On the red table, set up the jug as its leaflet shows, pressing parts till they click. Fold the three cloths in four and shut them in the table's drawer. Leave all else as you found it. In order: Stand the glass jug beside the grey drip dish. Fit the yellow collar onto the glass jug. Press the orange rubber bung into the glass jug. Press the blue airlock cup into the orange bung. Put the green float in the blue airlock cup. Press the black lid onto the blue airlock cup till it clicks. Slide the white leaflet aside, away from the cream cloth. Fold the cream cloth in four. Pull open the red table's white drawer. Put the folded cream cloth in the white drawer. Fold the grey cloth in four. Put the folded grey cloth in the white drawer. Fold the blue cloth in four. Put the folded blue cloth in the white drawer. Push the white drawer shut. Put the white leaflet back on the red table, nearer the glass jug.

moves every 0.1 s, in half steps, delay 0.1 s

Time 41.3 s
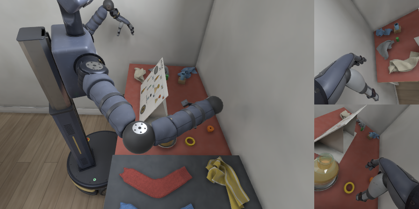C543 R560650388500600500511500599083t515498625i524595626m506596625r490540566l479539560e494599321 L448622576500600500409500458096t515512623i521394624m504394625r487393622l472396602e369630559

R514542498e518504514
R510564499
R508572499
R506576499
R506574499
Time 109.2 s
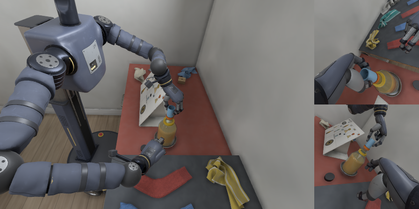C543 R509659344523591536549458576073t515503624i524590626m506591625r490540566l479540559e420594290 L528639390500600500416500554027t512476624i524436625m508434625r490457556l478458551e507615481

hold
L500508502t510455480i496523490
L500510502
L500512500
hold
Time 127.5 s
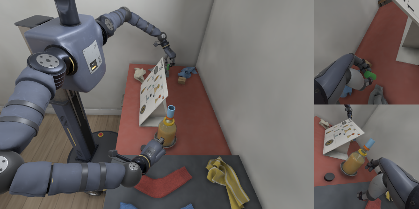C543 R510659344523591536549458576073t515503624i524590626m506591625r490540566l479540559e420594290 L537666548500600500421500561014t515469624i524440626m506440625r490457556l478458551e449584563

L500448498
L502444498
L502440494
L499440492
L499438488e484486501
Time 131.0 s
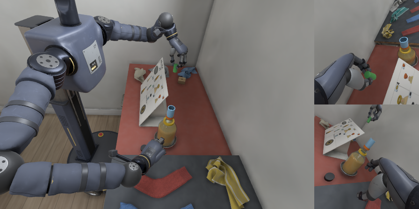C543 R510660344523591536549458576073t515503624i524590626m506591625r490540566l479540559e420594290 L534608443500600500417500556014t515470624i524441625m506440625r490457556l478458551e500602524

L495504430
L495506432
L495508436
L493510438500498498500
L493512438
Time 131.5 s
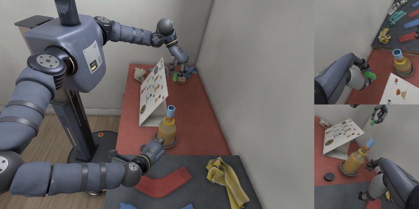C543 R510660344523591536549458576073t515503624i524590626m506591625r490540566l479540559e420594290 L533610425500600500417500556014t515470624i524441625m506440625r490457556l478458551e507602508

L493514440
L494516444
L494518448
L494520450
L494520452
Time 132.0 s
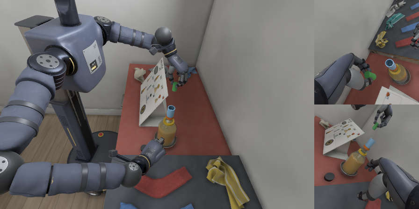C543 R510660344523591536549458576073t515503624i524590626m506591625r490540566l479540559e420594290 L531614409501600500416500555014t515470624i524441625m506440625r490457556l478458551e510603494

L495520454500498500500e503500464
L495520456
L495520458
L493520462
L495518466
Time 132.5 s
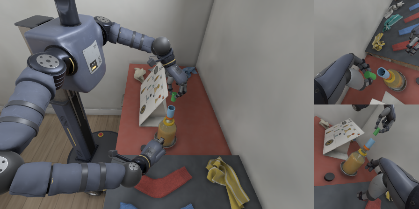C543 R510660344523591536549458576073t515503624i524590626m506591625r490540566l479540559e420594290 L530620396500600501416500554014t515470624i524441625m506440625r490457556l478458551e511604483

L496516470
L497510482
hold
hold
hold
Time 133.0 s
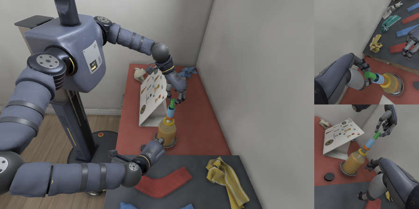C543 R510660344523591536549458576073t515503624i524590626m506591625r490540566l479540559e420594290 L529623390501600501416500554014t515470624i524441625m506440625r490457556l478458551e510606478

L500502500
L498504500t502485495i498507498m500505498
L498506500
L498506500
L498508500
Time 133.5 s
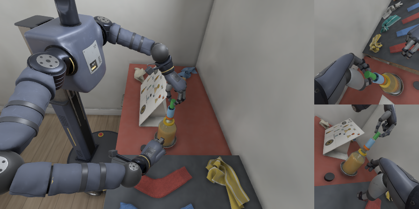C543 R510660344523591536549458576073t515503624i524590626m506591625r490540566l479540559e420594290 L529624390500600500416500554014t515469624i523440626m506440625r490457556l478458551e510606478

L498508500
L500510502
L500510502
L500510500
L500510500t501487496
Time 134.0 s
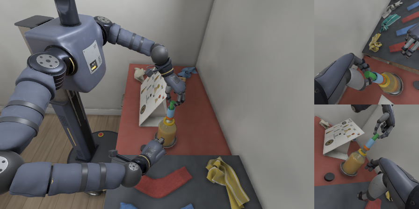C543 R510660344523591536549458576073t515503624i524590626m506591625r490540566l479540559e420594290 L528626390500600500416500554014t515469624i523440626m506440625r490457556l478458551e510608479

L500512500
L500510500
L500510500
L500510500
L500510502
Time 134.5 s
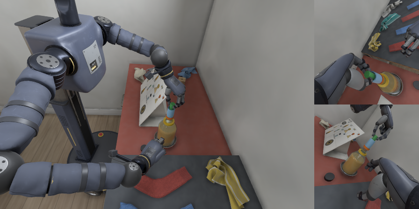C543 R510660344523591536549458576073t515503624i524590626m506591625r490540566l479540559e420594290 L528629390500600500416500554015t515469624i523440626m506440625r490457556l478458551e509609479

L500510502
hold
hold
hold
Lt500493499i499504499m500503499
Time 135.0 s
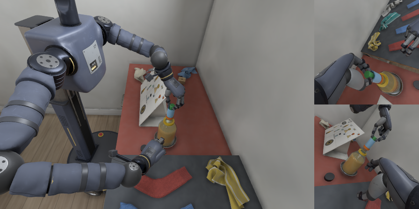C543 R510660344523591536549458576073t515503624i524590626m506591625r490540566l479540559e420594290 L529631390501600500416500554015t515469624i523440626m506440625r490457556l478458551e509611480

Lt499500500i500501500m500501500
Lt500501500i500498500m500498500
Lt500502500i500497500m500497500
Lt500503500i500496500m500496500
Lt500508500i500490500m500491500r500501502l500501501
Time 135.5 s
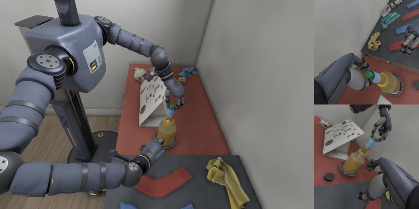C543 R510660344523591536549458576073t515503624i524590626m506591625r490540566l479540559e420594290 L528631390501600500416500554020t515472624i523437626m506437625r490457556l478458551e509611480

Lt500510500i500488500m500488500r501504504l501503503
Lt501507500m500491500r500501505l500501504
Lr500501503l500501503
Lt500501500r500499505l501501506
hold
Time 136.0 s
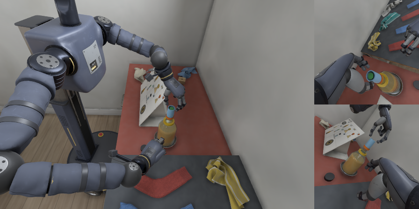C543 R510660344523591536549458576073t515503624i524590626m506591625r490540566l479540559e420594290 L528631390501600500416500554041t515481624i523425626m506425625r490459561l478460555e509610480

hold
Lr500500502
Lr500501501
Lr500501501
Lr500501501
hold
L498492500
L498478500
L500468500
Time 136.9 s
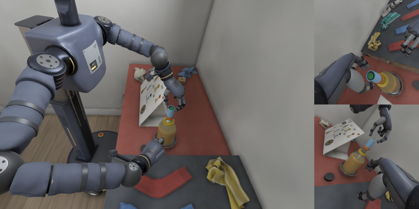C543 R510660344523591536549458576073t515503624i524590626m506591625r490540566l479540559e420594290 L528631390500600500416500554042t515482624i523425626m506425625r490460566l479461559e509610480

L500464500
L500464500
L500466502e508470499
L500474500e508470503
L500488500e504484504
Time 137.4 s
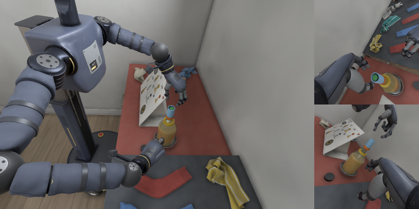C543 R510659344523591536549458576073t515503624i524590626m506591625r490540566l479540559e420594290 L528621390501600500416500554042t515482624i523425626m506425625r490460566l479461559e511605478

Le502494502
hold
hold
R497502508498502502500t500504500m500499500 L501496508496502498500
R491508517496502502500t500510500i499497500m500496500r500500499l500500499 L499494516494506496500
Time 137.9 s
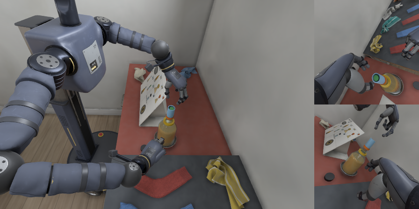C543 R510660344523591536549458576073t515503624i524590626m506591625r490540566l479540559e420594290 L528620390500600500416500554042t515482624i523425626m506425625r490460566l479461559e511602478

R488510523494502504500t500504500i500499500m500499500r500501500l500499500 L498494522494510496500
R486512525492502505500t500498500i500498500m500499500r500500501 L496494524492512495500
R486514527492504505500r500500501 L496494526490512495500
R484516529492504507500 L498494528490514495500
R484518531492504507500t500499500 L496494528490514495500
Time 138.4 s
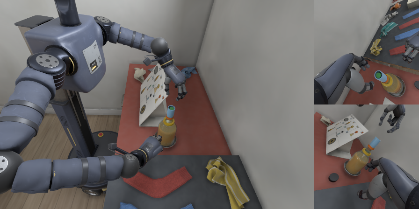C543 R507663350520593530552464577067t515506624i524588626m506589625r490540566l479539560e420593290 L528618395505600493421508561042t515482624i523425626m506425625r490460566l479461559e511605488

R484518531492504507500 L496492530489514493500
R484520533490504507500e520486500 L496492532489516493500
R484522533490504507500 L495494535489516493500
R488524531490504507500 L495496535487518493500
R488528531491504509500 L495496537487518493500
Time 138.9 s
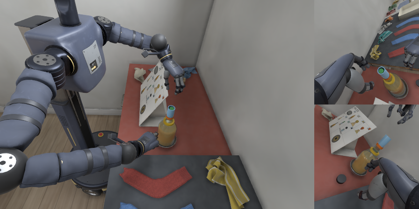C543 R502668358515596522557473577068t515505624i524588626m506589625r490540566l479539560e424591290 L527616403509598482431519570042t515482624i523425626m506425625r490460566l479461559e507609502

R488530529490506507500e543488509 L497496536487518493500
R490532529490506507500e541494509 L497498536485518491500
R492532527490504507500e537508511 L495502537485518491500
R494534525491504509500e523526508 L493502537487518493500
R498534522490504507500e517536509 L493502537487518493500
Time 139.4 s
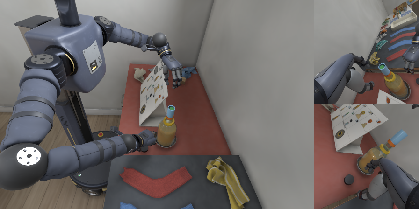C543 R499677366509599513562484577068t515505624i524588626m506589625r490540566l479539560e435590292 L526616412513594468446534577042t515482624i523425626m506425625r490460566l479461559e499613519

R499534518492506507500 L493506537487518493500
R499532518492506505500 L495508537487518493500
R499532516492504505500 L495508537487518493500
R499530516492504505500 L495508535485518493500
R501528514492504505500 L494510533487518493500
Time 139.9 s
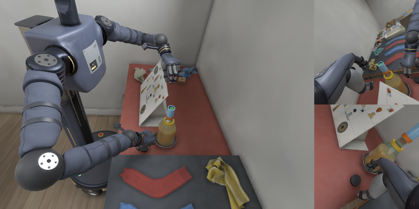C543 R498686371504600505566494575068t515505624i524588626m506589625r490540566l479539560e439599295 L524617422513588455463546580042t515482624i523425626m506425625r490460566l479461559e487614535

R501524512494502504500 L494510531487516493500
R501520510496502504500 L494508531489516493500
R498512506 L494510529490514495500
L496508526490514495500
L496508524492512495500
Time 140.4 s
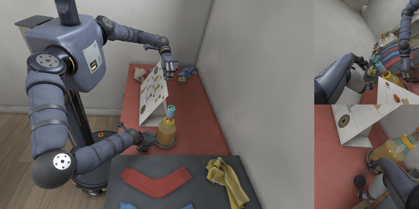C543 R498692374500600500568500573068t515505624i524588626m506589625r490540566l479539560e443604298 L523619430511582444478557579042t515482624i523425626m506425625r490460566l479461559e477613544

L496508522492512495500e479504514
L496508520494510494500e481506509
L497506516494508494500e484510505
L497504508496506498500
hold
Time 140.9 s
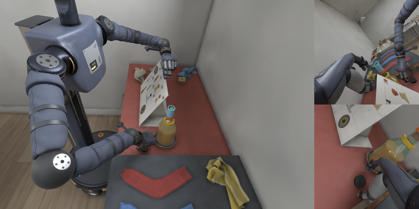C543 R498692374500600500568500573068t515505624i524588626m506589625r490540566l479539560e443605298 L521621436509577437489564576042t515482624i523425626m506425625r490460566l479461559e471615547

hold
L500500500
R500502500
R500508500
R500514500
R500516500
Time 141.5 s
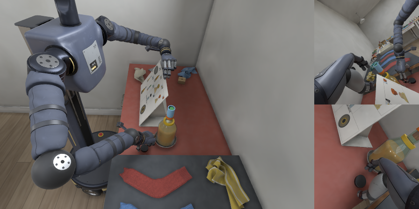C543 R498693374500600500568500573068t515505624i524588626m506589625r490540566l479539560e443605298 L521621436508576436490564576042t515482624i523425626m506425625r490460566l479461559e471616547

R502516498498500498500
R502516498
R500518500
R500518500
R500516500
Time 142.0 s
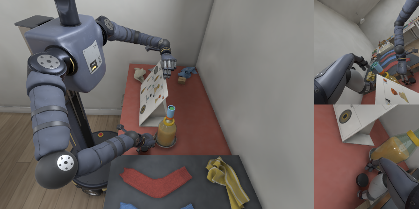C543 R499697373500600499568500573068t515505624i524588626m506589625r490540566l479539560e443608299 L521621436508577436490564576042t515482624i523425626m506425625r490460566l479461559e471616547

R500510500
hold
Ri500501500
Rm501500501
Rt500506501i500496500m501496501
Rt500507500m500495500
Ri500495500m500495500
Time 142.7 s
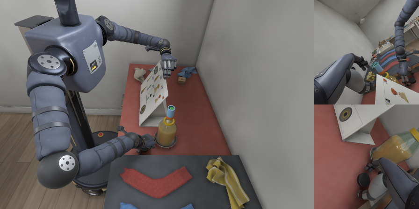C543 R499699373501600500568500573066t515506624i524587626m506588625r490540566l479539560e444609300 L521621436508577436490564576042t515482624i523425626m506425625r490460566l479461559e471616547

Rt500504500i500495500m500495500
Rt500504500i500495500m500495500
Rt500504500i500495500m500495500
Rt500504500i500495500m500495500
Rt500504500i500495500m500495500
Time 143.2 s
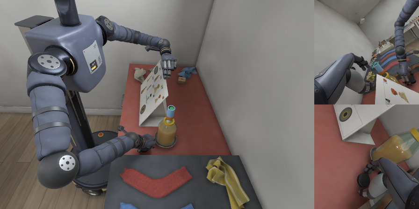C543 R499699374501600500568500573052t515513624i524580626m506580625r490540566l479539560e444609300 L521621436508577436490564576042t515482624i523425626m506425625r490460566l479461559e471616547

Rt500504500i500495500m500495500
Rt500504500i500495500m500495500
Rt500504500i500494500m500495500
Rt500504500i500494500m500495500
Rt500504500i500494500m500495500
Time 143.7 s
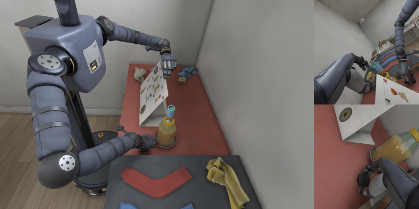C543 R499699374501600500568500573041t515517624i524575626m506572625r490540566l479539560e444609300 L521621436508576436490564576042t515482624i523425626m506425625r490460566l479461559e471616547

Rt500499500i500494500m500501500
Ri500493500
Rt500507499i499496499m500496499r500500499
Rt501516498i499494498m500492498r500500497l500501498
Rt502521496i498492497m500490497l501500497
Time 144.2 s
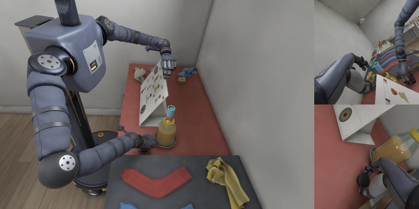C543 R499699374501600500568499573039t515516624i524571626m506571625r490540566l479539560e444609300 L521621436508576436490564576042t515482624i523425626m506425625r490460566l479461559e471616547

Rr500500497l501501497
Ri499491498r500500497l501501497
Rr500500497
Rr500500497l500500498
Rr500500497l500500498
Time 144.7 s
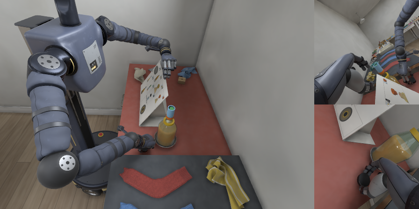C543 R499699373500600499568500573036t515519624i524571625m506570625r490540561l479540555e444609300 L521621436508577436490564576042t515482624i523425626m506425625r490460566l479461559e471616547

R498502500
R498496500r500501497l500501498
R500488500
R500482500
R498480500r499501499l500501499
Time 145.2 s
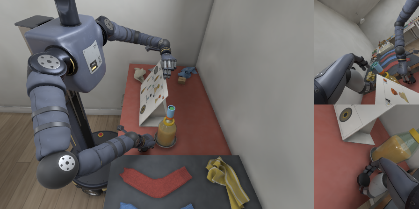C543 R499698373500600499568500573036t515519624i524571625m506570625r491541557l479541552e443608299 L521621436508577436490564576042t515482624i523425626m506425625r490460566l479461559e471616547

R498474498
R498466498
R496462500r500502499e497474492
R496462500
R496462500
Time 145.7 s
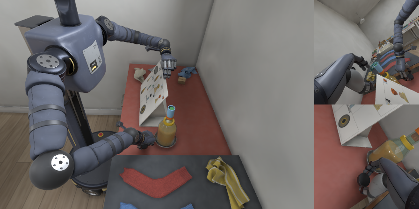C543 R498690373500600499568500573036t515519624i524571625m506570625r490542556l478542551e442604298 L521621436508577436490564576042t515482624i523425626m506425625r490460566l479461559e471616547

R496464500
R498476500
hold
hold
hold
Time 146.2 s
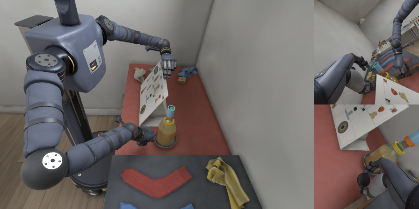C543 R497683373500600499568500573036t515519624i524571625m506570625r490543556l478542551e441600296 L521621436508577436490564576042t515482624i523425626m506425625r490460566l479461559e471616547

R500488500
R500474500502498502500
R500466500
R498464500500500500500
R498460500
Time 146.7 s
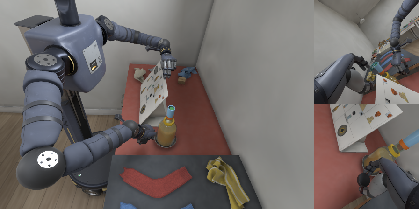C543 R497677373500600500567500574036t515519624i524571625m506570625r490543556l478542551e440597295 L521621436508577436490564576042t515482624i523425626m506425625r490460566l479461559e471616547

R500454500
R500450500
R500448500
R500446500
R500442500
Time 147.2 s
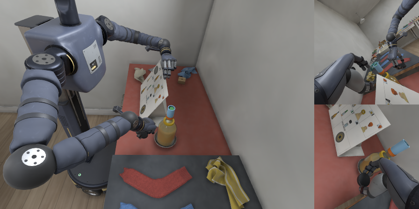C543 R497664373500600500568500574036t515519624i524571625m506570625r490543556l478542551e437592293 L521621436508577436490564576042t515482624i523425626m506425625r490460566l479461559e471616547

R502438500e494468494
R504436502
R506434502
R506432504
R510432505
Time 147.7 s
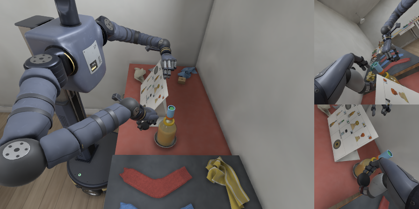C543 R498647373500600500568500574036t515519624i524571625m506570625r490543556l478542551e435585292 L521621436508577436490564576042t515482624i523425626m506425625r490460566l479461559e471616547

R515434507
R519440511
R525446514
R531454518
R538462521
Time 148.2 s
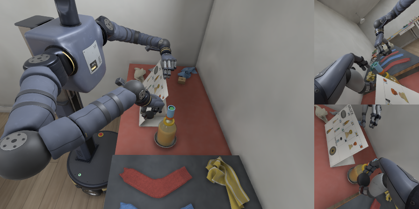C543 R503631376500600500567500574036t515519624i524571625m506570625r490543556l478542551e439579294 L521621436508577436490564576042t515482624i523425626m506425625r490460566l479461559e471616547

R544472527e548480520
R546480531e552480526
R548490530
R548498528
R544504525
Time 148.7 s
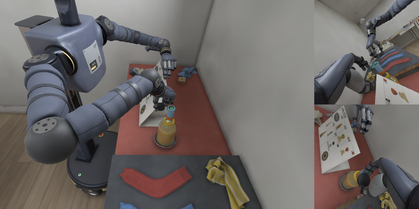C543 R516625384500600500567500574036t515519624i524571625m506570625r490543556l478542551e452575300 L521621436508577436490564576042t515482624i523425626m506425625r490460566l479461559e471616547

R540510521
R537512517
R535512515
R529514514
R525512510
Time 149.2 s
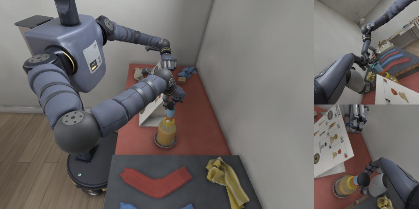C543 R526628389500600500567500574036t515519624i524571625m506570625r490543556l478542551e462576306 L521621436508577436490564576042t515482624i523425626m506425625r490460566l479461559e471616547

R515508507
R504502502
hold
hold
R498502500
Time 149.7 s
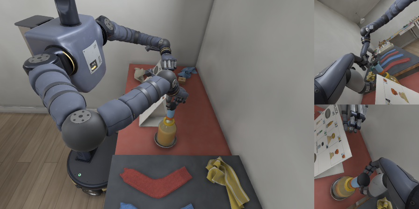C543 R529629390500600500567500574036t515519624i524571625m506570625r490543556l478542551e465577308 L521621436508577436490564576042t515482624i523425626m506425625r490460566l479461559e471616547

hold
R500504500
R498504500
R498506500
R500506500
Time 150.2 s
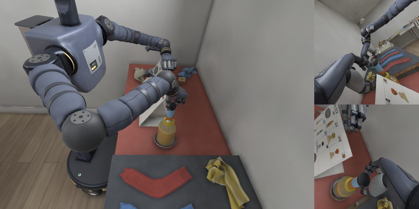C543 R528630390500600500567500574036t515519624i524571625m506570625r490543556l478542551e465577308 L521621436508577436490564576042t515482624i523425626m506425625r490460566l479461559e471616547

R500506500
R500506500
R500506500
R500504500
R500504500
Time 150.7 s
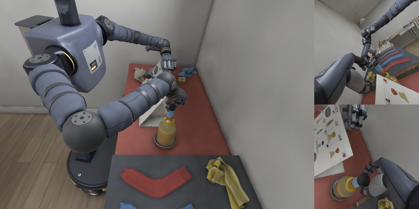C543 R529632390500600500567500574036t515519624i524571625m506570625r490543556l478542551e465578308 L521621436508577436490564576042t515482624i523425626m506425625r490460566l479461559e471616547

R500506500
hold
hold
hold
R498502500t502530492i498485497m499485495r500500501e498492498
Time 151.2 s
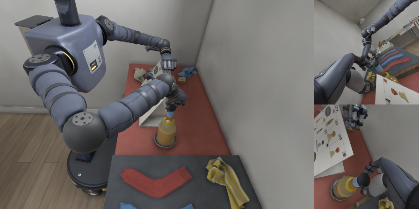C543 R529633390500600500568500574036t515519624i524571625m506570625r490543556l478542551e465579308 L521621436508577436490564576042t515482624i523425626m506425625r490460566l479461559e471616547

R498504500t504543483i497478494m499478491
R500504500t505545481i497477493m499478490
R500504500t505543483m499479491r500500499
R500504500t505539486i497479494m499480492
R498506500t504533489i497482495m500483493
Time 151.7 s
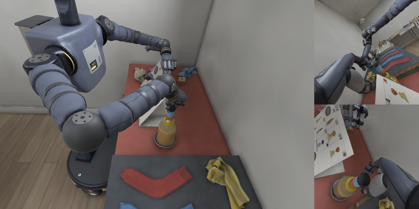C543 R529633390500600500568500574034t514520624i524571626m506569625r490543556l478542551e465578308 L521621436508577436490564576042t515482624i523425626m506425625r490460566l479461559e471616547

Rt504536488i497481495m500482493
Rt505540485i497479494m500480492
Rt506544482i497477493m499478490
Rt506546480i497476492m499477489
hold
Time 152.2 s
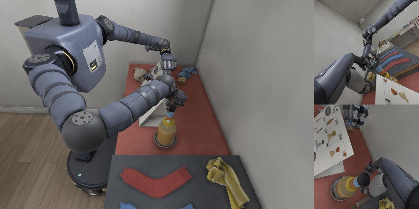C543 R529634390500600500567500574034t514520624i524571626m505569625r490543556l478542551e465578308 L521621436508577436490564576042t515482624i523425626m506425625r490460566l479461559e471616547

R500506500
R500508500
R500510500
hold
R500512498
R500514498
R500516498
